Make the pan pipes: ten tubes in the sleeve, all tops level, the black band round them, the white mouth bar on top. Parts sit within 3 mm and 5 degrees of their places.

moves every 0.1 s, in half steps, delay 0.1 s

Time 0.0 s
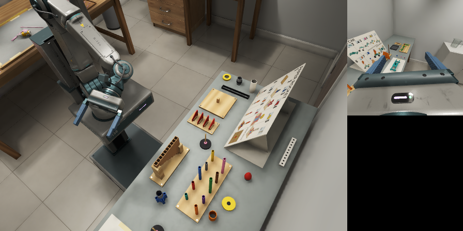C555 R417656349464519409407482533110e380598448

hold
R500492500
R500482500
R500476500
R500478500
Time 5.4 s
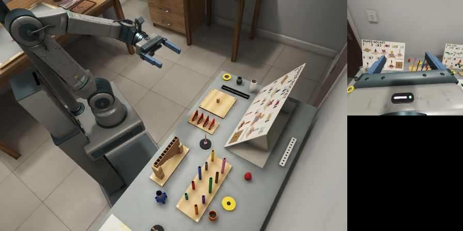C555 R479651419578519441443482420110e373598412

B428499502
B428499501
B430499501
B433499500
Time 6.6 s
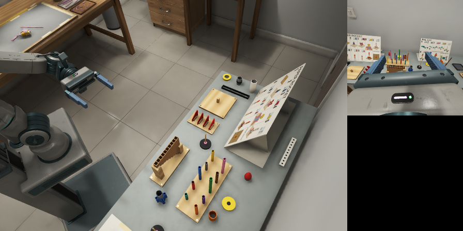C555 R419651380579519441444482419110e311598370

hold
hold
hold
hold
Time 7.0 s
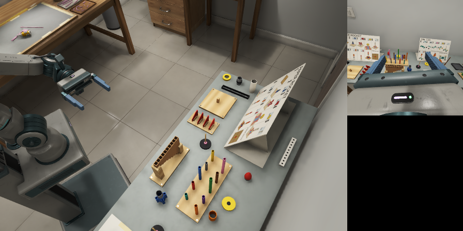C555 R417651379579519441444482419110e308599368

hold
hold
R522500519
R547500534501498502500
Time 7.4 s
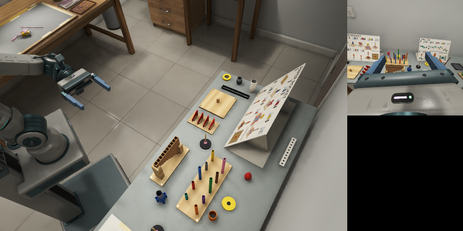C555 R417651379579519441444482419110e308598368

R578502525502490506500
R590502495505480509500
R580502454505472511500
R565502423506470513500
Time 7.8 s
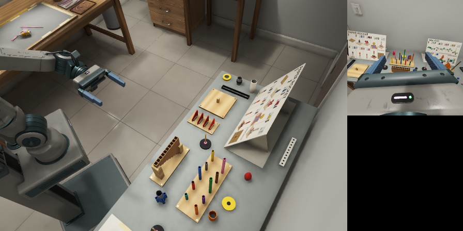C555 R434652381583524449453481414110e318596372

R552502408506468513500
R547504405506468515500
R547506405506468515500
R546506407508470512500
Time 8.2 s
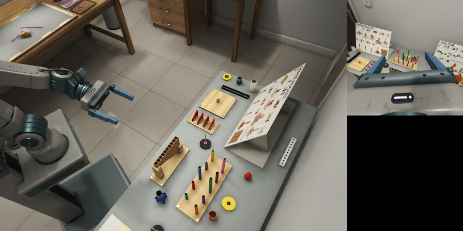C555 R445652363589535470475481405110e313597369

R535512421505476511500
R524516441503480510500
R519516453502484508500
R520516455504486505500
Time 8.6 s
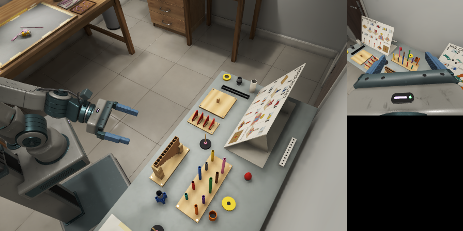C555 R453655348590542487494484402110e318597364

R521520452504486505500
R521528452502486508500
R522530454502488508500
R523534452502486508500
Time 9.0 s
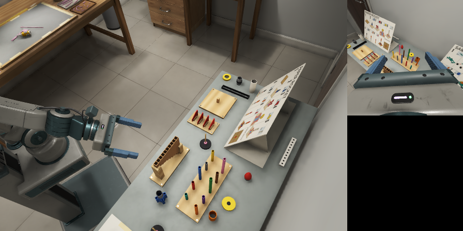C555 R457660338588547498505486401110e323599348

R528550438505480509500e542528421
R533564426505478511500
R538568422505476511500
R536568423503476512500e568540434
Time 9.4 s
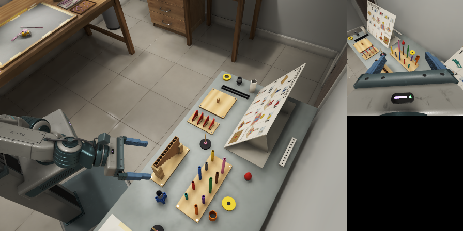C555 R464671326584552512520490403110e332605332

R533568422503476512500
R534566425505476511500
R532566424506478513500
R530562431503480512500
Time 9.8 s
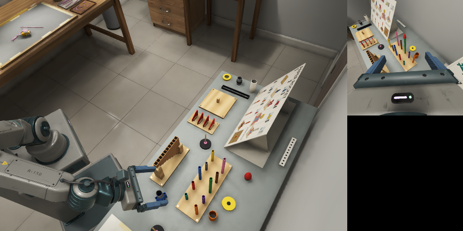C555 R472685310576558530539496408110e347616317

R523546450502484508500
R511528468502492506500
R504512484
R501502498500500500500
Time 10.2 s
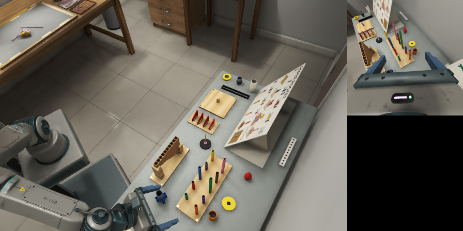C555 R476694300569562538548500412110e357627308

hold
hold
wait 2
R500498500
R501496502
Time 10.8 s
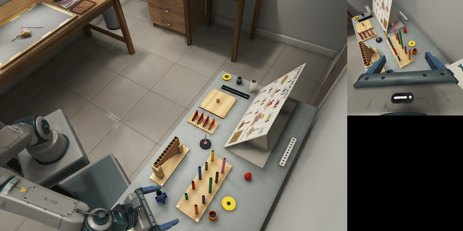C555 R476694300569562538548500412110e358627307

hold
hold
hold
R485484513500502500460
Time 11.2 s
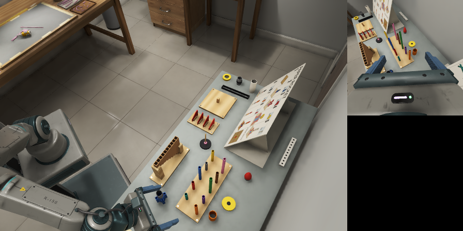C555 R476694300569562538548500412110e358627308

R467464528499504498460
R450446544499508498460
R442438550501508498460
R439434555502508499464
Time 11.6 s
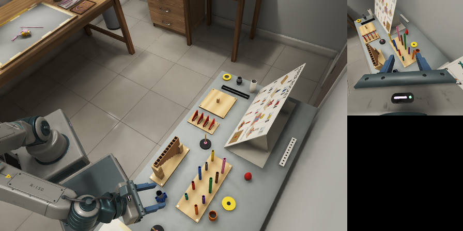C555 R468686306571561535544500410046e351620313

R437434556502508499500
R439434555499508498500
R440436553499508498500
R447444547502508499500
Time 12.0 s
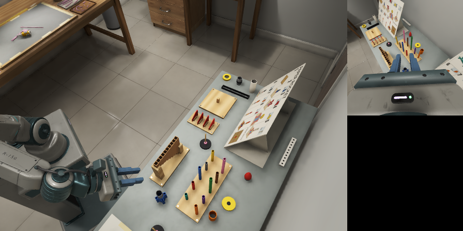C555 R455671318574560530538499407024e337606330

R456452542502506499500e487458620
R461458536502504499500e525460651
R468466532502504499500
R478474525
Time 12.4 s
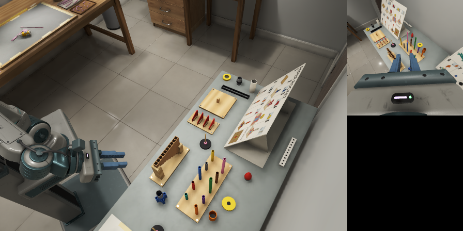C555 R445661326576559527533500406024e334597357

R491486511
R497492503
hold
hold
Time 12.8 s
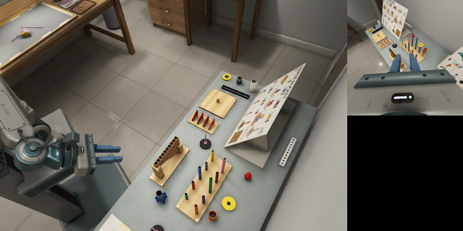C555 R443659328577559526532500405024e346596377

hold
hold
R502498499500502500500
R506496498502504499500
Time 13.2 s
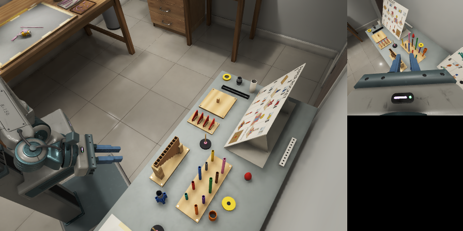C555 R443659328577559526532500405024e346596377

R513490496503510497500e509502508
R524484489507516496500e512502511
R533478486513522494500e515504508
R540472480517528493500e514504506
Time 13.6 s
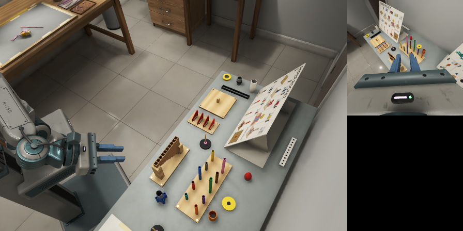C555 R447656327580556522524504403024e347596379

R547466476522534489500e517504510
R555462475528538488500e522504510
R560458470533544486500e526506509
R563456465541548482500e528506509
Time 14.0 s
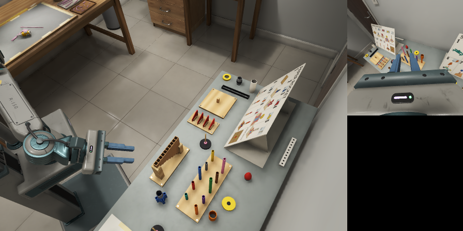C555 R458649322587547510499521402024e351597381

R564456463546550478500e529508506
R565460460553552476500e533508505
R564464454562556471500e536510502
R561470451570558469500e539512499
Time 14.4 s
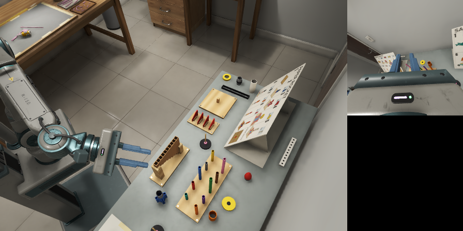C555 R471640313594534490472556422024e358599382

R558482448576558467500e542514494
R553494447583558463500e545514491
R546510445590558459500e546516487
R539528443596560457500e546520480
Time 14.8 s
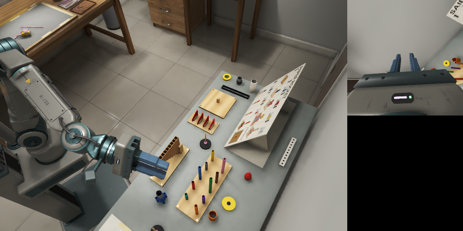C555 R483637302591524467469593481024e367601381

R533546442602560456500e547522476
R529564448605562455500
R522580454607564454500
R515596464610564455500
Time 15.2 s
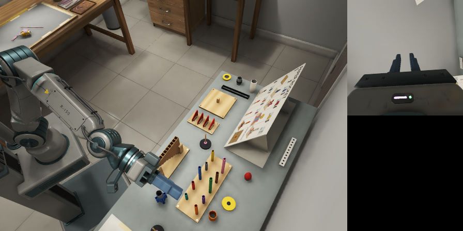C555 R490648291579530447509581558024e377606376

R509608474612566455500
R507612488612568457500
R506614507614570461500e528524446
R506610521613570465500e520522440
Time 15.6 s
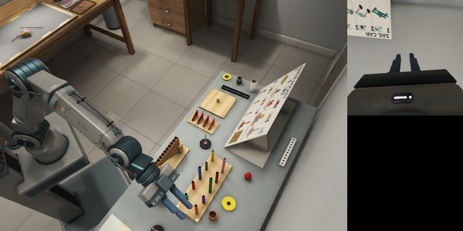C555 R493671287565553445561507579024e385611367

R505602532609570468500e516522441
R507590546607568473500e512522442
R511572557604564478500e508522443
R514552561599560482500e505520444
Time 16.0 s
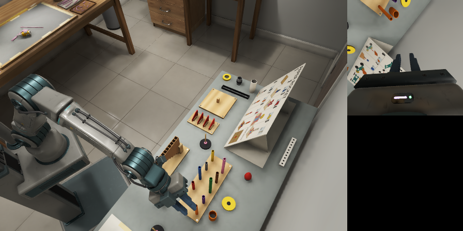C555 R494692295555577468583448518024e389616355

R514536563594556487500e501520446
R514520563589550491500e497520449
R515502558581544493500e495518454
R515490552576536495500e494516458
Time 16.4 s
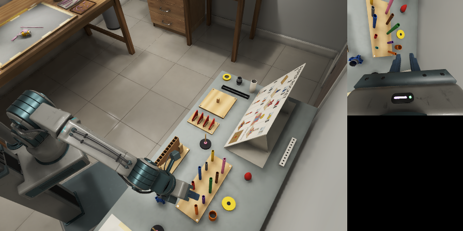C555 R497698308556583501572452449024e390620344

R515480544568530497500e495514462
R513476536558526500500e494512466
R509476531548520501500e494510471
R507476523539516499500
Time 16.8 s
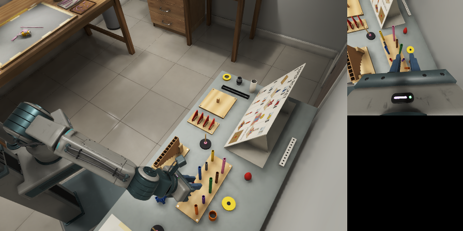C555 R500694317560576526556484419024e389623336

R504480515529510500500
R503488510518506499500
R504494505508502500500
hold
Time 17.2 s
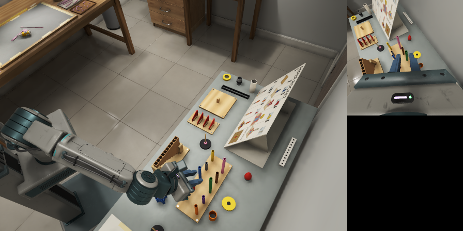C555 R501691320562569536550500414024e388624333

R500500500500500500500
hold
hold
hold
hold
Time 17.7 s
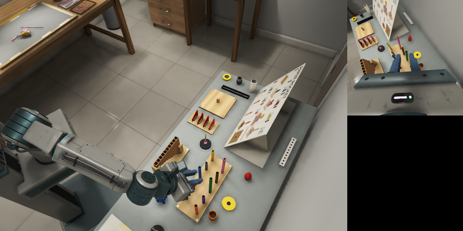C555 R501690320562569536550500414024e388624333

hold
R500502500
hold
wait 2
R507524504
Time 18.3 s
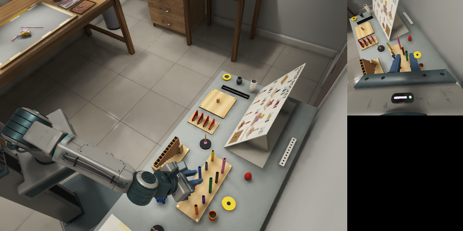C555 R501691320562569536550500414024e388625333

R517552508
R529578512
R529584514
R524570512
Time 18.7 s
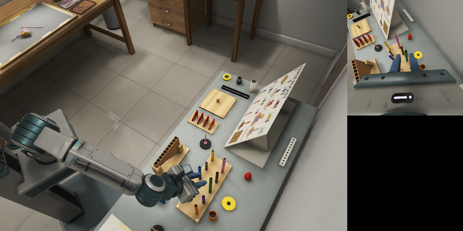C555 R505703322562570536550500414024e392629331

R517546508
R507522502
hold
hold
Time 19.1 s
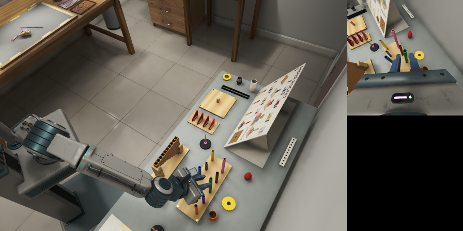C555 R508711323562569536550500414024e396635330

R500500500
R502502501
R510512507
R520522511
R525528514
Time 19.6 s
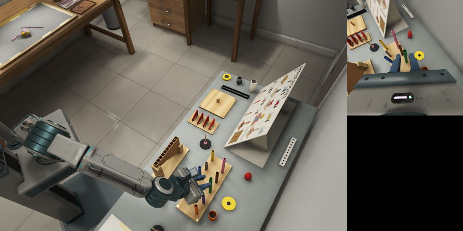C555 R509712324562569536550500414024e397636330

R522524512
R510514507
R505504503
hold
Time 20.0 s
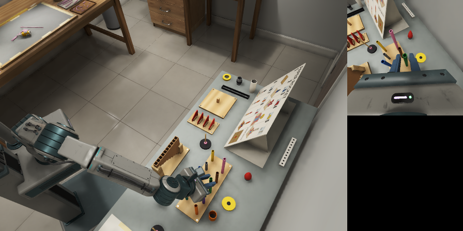C555 R513717326562570536550500414024e401640331

R500500500500500500493
hold
R498500501500500500493
hold
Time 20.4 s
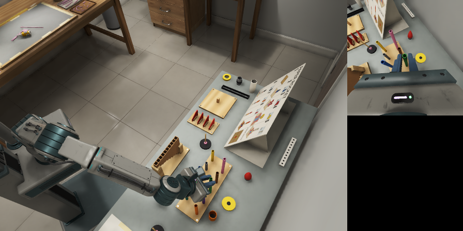C555 R513717326562569536550500414017e401640331

R500500500500500500496
hold
R500500500500500500496
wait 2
R500472500
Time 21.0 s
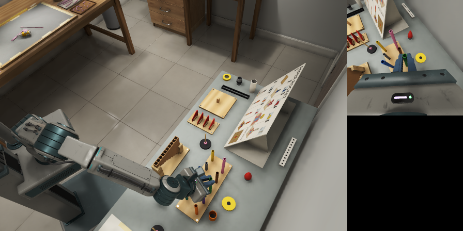C555 R513717326562569536550500414011e401640331

R500442500e488476508
R500414500e484468515
R498404501e483466520
R499398502
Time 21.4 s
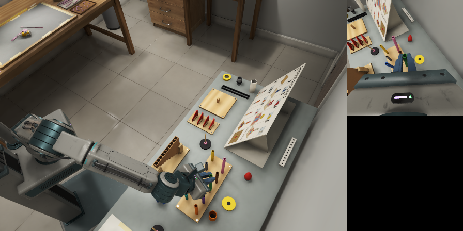C555 R513707326562569536550500414011e399636332

R494398508502498499500
R483404522504492501500
R470414540506486500500
R454438563510480499500
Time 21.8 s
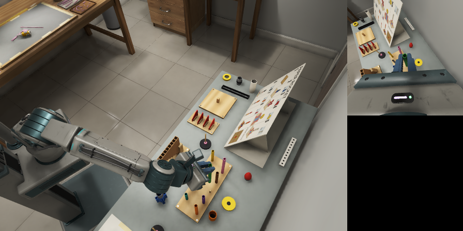C555 R512686328561569539552501415011e395629337

R440466580515474500500
R432490589516470499500
R431502591516468499500
R430508589515468500500
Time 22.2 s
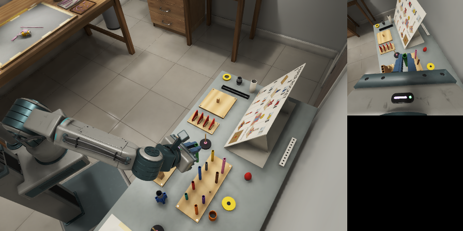C555 R500677344554565554566508425011e387621339

R435512584515470500500e474484495
R449516567510478499500
R463518550506488500500
R474520539
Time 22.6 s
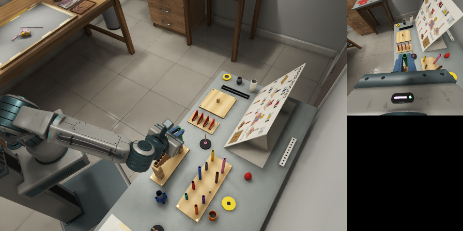C555 R487679361542558570580514441011e381616339

R481518528502498499500
R491512513
hold
hold
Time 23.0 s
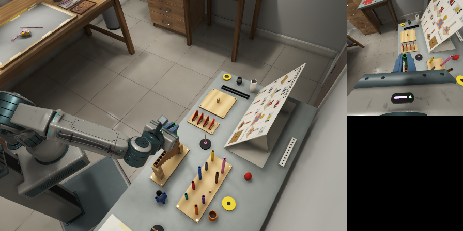C555 R482682367540557572581514443011e379615340

R500500500
R502500499
R512498490
R521498479
R526498476
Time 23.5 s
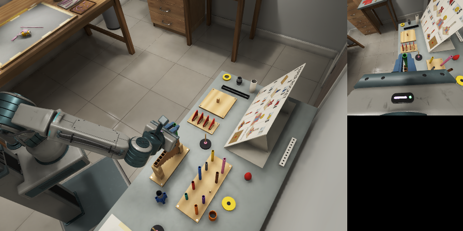C555 R483682366540557572581515443011e380615340

R523498479
R514496490
R505498496
hold
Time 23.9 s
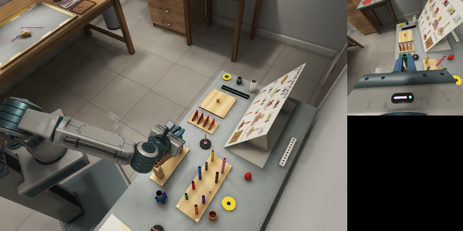C555 R488682362540557572581515443011e384619338

hold
R488502510
R477502521502500499500
R472500525503500497500
